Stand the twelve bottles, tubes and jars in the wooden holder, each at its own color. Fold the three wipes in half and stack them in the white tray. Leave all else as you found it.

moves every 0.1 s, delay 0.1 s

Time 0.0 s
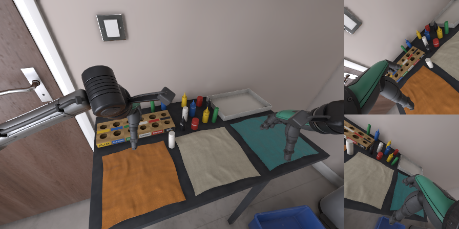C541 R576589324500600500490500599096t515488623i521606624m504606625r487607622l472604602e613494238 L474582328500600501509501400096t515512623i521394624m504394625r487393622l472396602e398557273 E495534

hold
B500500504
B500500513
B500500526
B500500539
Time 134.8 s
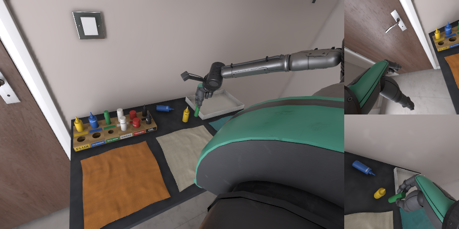C539 R538598393500600500508500600013t515533624i524561625m506561625r490542557l478541552e589511311 L409582281499600501576501435096t515512623i521394624m504394625r487393622l472396602e394558189 E450535

R503466492
R500466491
R493471490500501500500
R481481490
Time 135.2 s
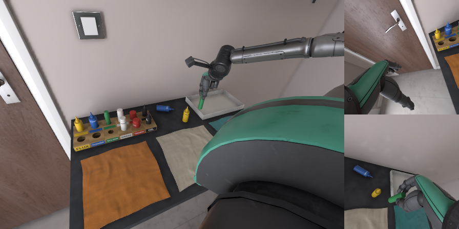C539 R538583389500600500508500600013t515533624i524561625m506561625r490542557l478542552e590506305 L409582281499600501576501435096t515512623i521394624m504394625r487393622l472396602e394558189 E450535

R471490490500502500500
R466497491
R466500491500502500500
R466500491500502500500t500509497i499495498r500501499
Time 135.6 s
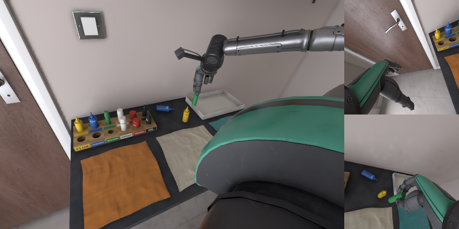C540 R525580385500600500510500599013t515533624i524561625m506561625r490542557l478542552e588508310 L409582281499600501576501435096t515512623i521394624m504394625r487393622l472396602e394558189 E450535

R466500491t500510497i499494498
R466500491500501500500m500495498
R465501490500502500500t501512497m500494498
R465501491
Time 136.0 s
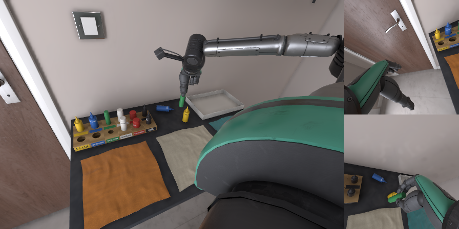C539 R511580381501600500513500599013t515533624i524560625m506561625r490543556l478542551e584517319 L409582281499600501576501435096t515512623i521394624m504394625r487393622l472396602e394558189 E450535

R465501491500501500500
R466500491500502500500
R466500490
R466501490500502500500e467559518
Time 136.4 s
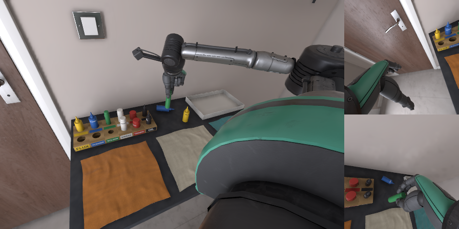C540 R496580377500600500515500599013t515534624i524561625m506561625r490543556l478542551e575539329 L409582281499600501576501435096t515512623i521394624m504394625r487393622l472396602e394558189 E450535

R466501491
R465500490501501499500
R466500490500501499500
R466500490500502500500
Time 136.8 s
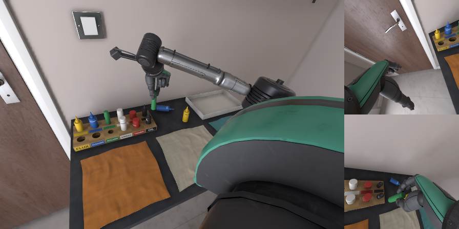C540 R484580374501600501517499598013t515534624i524561625m506561625r490543556l478542551e558556334 L409582281499600501576501436096t515512623i521394624m504394625r487393622l472396602e394558189 E450535

R466500490
R466500490501501500500
R466500490501502500500e466501505
R466500491e469489507
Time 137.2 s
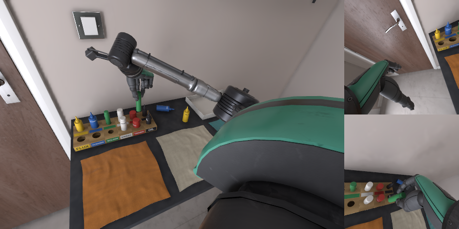C540 R469580370501600501520499598013t515534624i524561625m506561625r490543556l478542551e542561336 L409582281499600501576501436096t515512623i521394624m504394625r487393622l472396602e394558189 E450535

R466500491500502500500e471484506
R467500491e470485504
R467500491501502500500e470488502
R467502491e468492500
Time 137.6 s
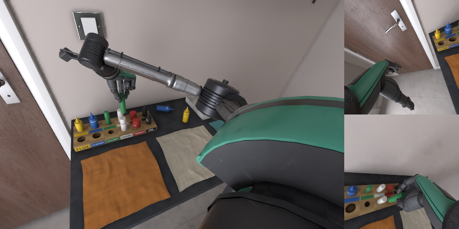C539 R455581366502600501522499597013t515534624i524561625m506561625r490543556l478542551e529556338 L409582281499600501576501435096t515512623i521394624m504394625r487393622l472396602e394558189 E450535

R470507492500501500500e472497497
R476517493500501501500e479504495
R485527495e489509495
R494533498
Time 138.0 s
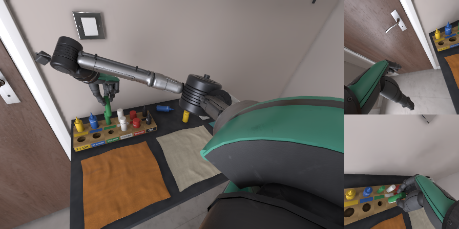C539 R443586363502600502524498597013t515534624i524561625m506561625r490543556l478542551e520556337 L409582281499600501576501435096t515512623i521394624m504394625r487393622l472396602e394558189 E450535

R499533500500500500500
R501533500
R501527500t502511496
R501519500
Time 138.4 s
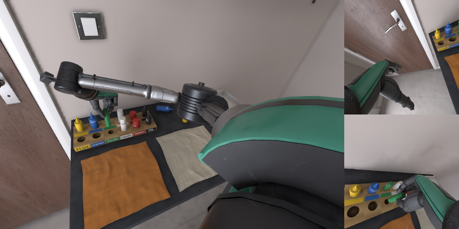C539 R442600363502600501525498597013t515534624i524561625m506561625r490543556l478542551e521562335 L409582281499600501576501435096t515512623i521394624m504394625r487393622l472396602e394558189 E450535

R500510499
R500504499
hold
hold
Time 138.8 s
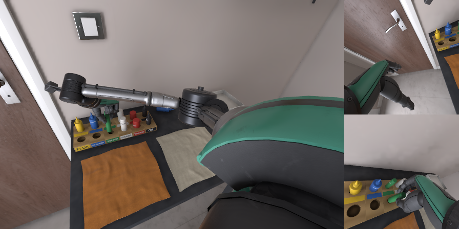C539 R442604363501600502524498597013t516534624i524561625m506561625r490543556l478542551e521563335 L409582281499600501576501435096t515512623i521394624m504394625r487393622l472396602e394558189 E450535

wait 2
R501500500501500499500
R501502500502500497500
R500502500502500496500
R500502500
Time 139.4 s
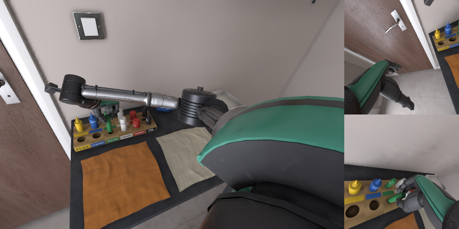C539 R443605363504600503524496597013t516534624i524561625m506561625r490543556l478542551e520563335 L409582281499600501576501435096t515512623i521394624m504394625r487393622l472396602e394558189 E450535

R500502500
R500503499
R500503499
R500504500
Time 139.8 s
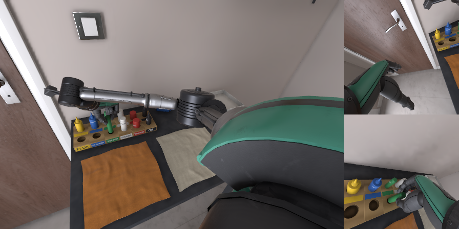C539 R443606363505600504524495597013t516534624i524561625m506561625r490543556l478542551e520563334 L409582281499600501576501435096t515512623i521394624m504394625r487393622l472396602e394558189 E450535

R500505500
R500506500
R500506500
R500505500
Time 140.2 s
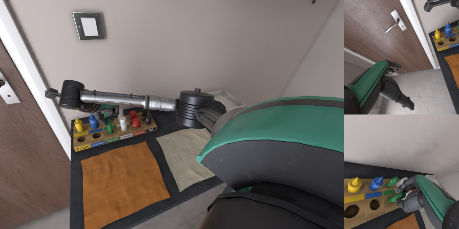C539 R443609363506600504524495597013t516534624i524561625m506561625r490543556l478542551e520564334 L409582281499600501576501435096t515512623i521394624m504394625r487393622l472396602e394558189 E450535

R500505499
R500505500
R501505500
R501505500
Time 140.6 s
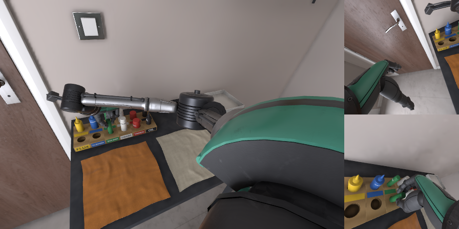C539 R443611363505600504524495597013t516534624i524561625m506561625r490543556l478542551e520565334 L409582281499600501576501435096t515512623i521394624m504394625r487393622l472396602e394558189 E450535

R500499500
R500499500
hold
hold
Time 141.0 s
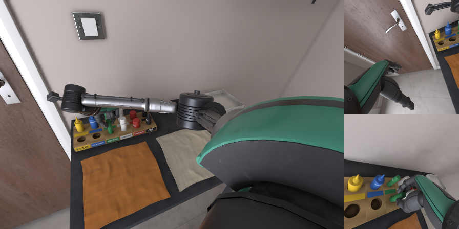C539 R443611363505600504524495597012t516534624i524561625m506561625r490543556l478542551e520565333 L409582281499600501576501435096t515512623i521394624m504394625r487393622l472396602e394558189 E450535

hold
Rt500511497i498493498m500494497
Rt500510498i499494498
Rt500504499i499497499m500497499
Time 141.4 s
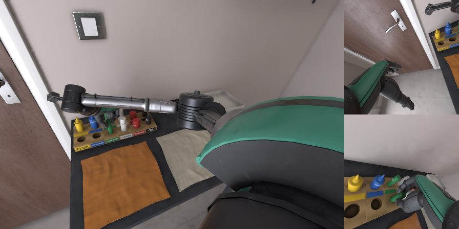C539 R443611363505600504524495597013t515533624i524560625m506561625r490543556l478542551e520565334 L409582281499600501576501435096t515512623i521394624m504394625r487393622l472396602e394558189 E450535

Rt500500499i500501500m500501500
Rt500500499i500502500m500502500
Rt501499500i500502500m500502500
Rt501498500i500502500m500502500
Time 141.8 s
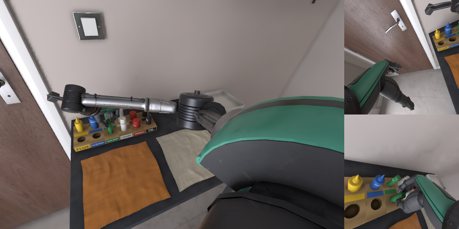C539 R443611363505600504524495597016t515532624i524562625m506563625r490543556l478542551e520565333 L409582281499600501576501435096t515512623i521394624m504394625r487393622l472396602e394558189 E450535

Rt500496500i500504500m500504500
Rt500494500i500506500m500506500r500499502l500499502
Rr500498506l501498505
Rt500497500r500500505l500499504
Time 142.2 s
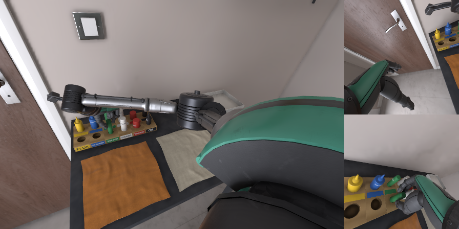C539 R443611363505600504524495597026t516527624i524567625m506568625r490542557l478541552e520565334 L409582281499600501576501435096t515512623i521394624m504394625r487393622l472396602e394558189 E450535

Rr500499503
Rr500500502l500500502
Rr500500502
Rr500500502
Rr500500502l500500502
Rr500500502
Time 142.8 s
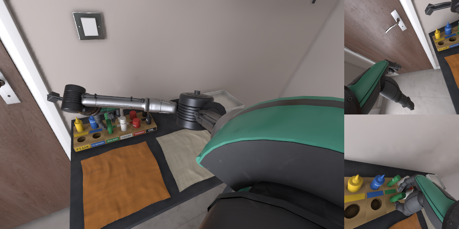C539 R443611363505600504524495597029t515525624i524569625m506569625r490541564l478540558e520565333 L409582281499600501576501435096t515512623i521394624m504394625r487393622l472396602e394558189 E450535

R500496499r500500502
R500491499l501500501
R500482500r500499501
R500474500l501499501
R501467500
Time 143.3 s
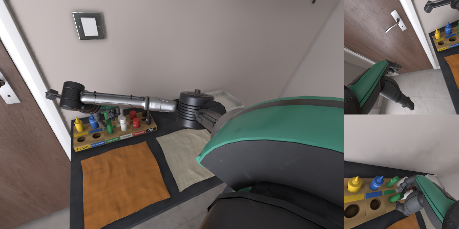C539 R443606363505600504524495597029t515525624i524569625m506569625r490540566l479540559e520563334 L409582281499600501576501435096t515512623i521394624m504394625r487393622l472396602e394558189 E450535

R502466500
R508469503
R518476508499499500500
R527485511499498500500e527490508
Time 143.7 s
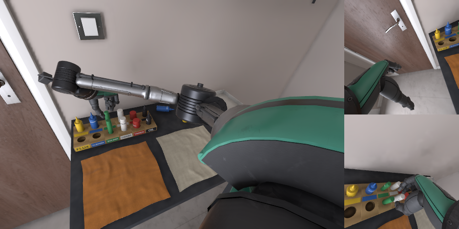C539 R445592364505600504524495597029t515525624i524569625m506569625r490540566l479539560e523559336 L409582281499600501576501435096t515512623i521394624m504394625r487393622l472396602e394558189 E450535

R531494512499498500500
R533499513499498501500
R533500513499498501500
R533500513
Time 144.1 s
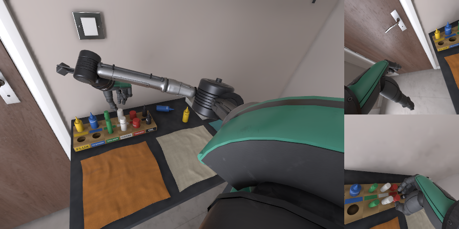C539 R458590369504600503521496598029t515525624i524569625m506569625r490540566l479539560e537556338 L409582281499600501576501435096t515512623i521394624m504394625r487393622l472396602e394558189 E450535

R533499513500498500500
R533499513499498501500
R534500513499498501500
R533500513
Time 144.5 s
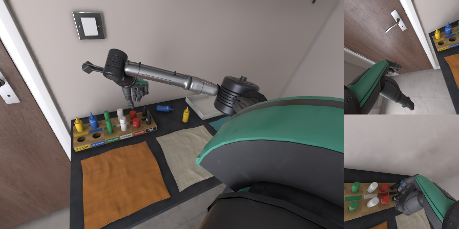C539 R472590375503600502519497598029t515525624i524569625m506569625r490540566l479539560e552552337 L409582281499600501576501435096t515512623i521394624m504394625r487393622l472396602e394558189 E450535

R533500513500498500500
R533499513499498500500
R533499513499498501500
R533499513499498501500
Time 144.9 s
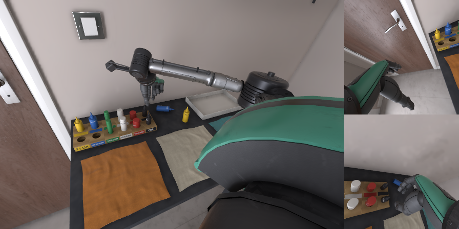C539 R488590381502600501515498599029t515525624i524569625m506569625r490540566l479539560e566546334 L409582281499600501576501435096t515512623i521394624m504394625r487393622l472396602e394558189 E450535

R534499513500498501500
R534499513500498501500
R533499513499498500500
R533499513499498500500
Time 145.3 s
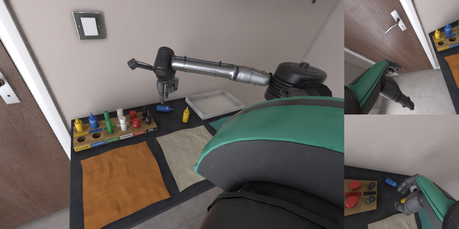C539 R501590386501600501512499599029t515525624i524569625m506569625r490540566l479539560e577536328 L409582281499600501576501435096t515512623i521394624m504394625r487393622l472396602e394558189 E450535

R533500513500498501500
R533499513500498501500
R534499513e515485485
R533502513500498501500
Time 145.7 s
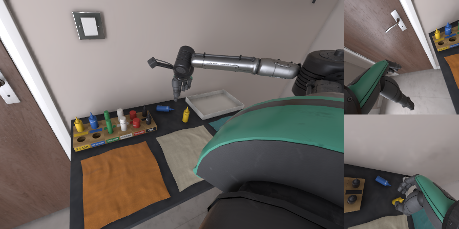C539 R515590392501600500510500600029t515525624i524569625m506569625r490540566l479539560e584528321 L409582281499600501576501435096t515512623i521394624m504394625r487393622l472396602e394558189 E450535

R531508512
R523518509499499500500
R513527505
R505532502
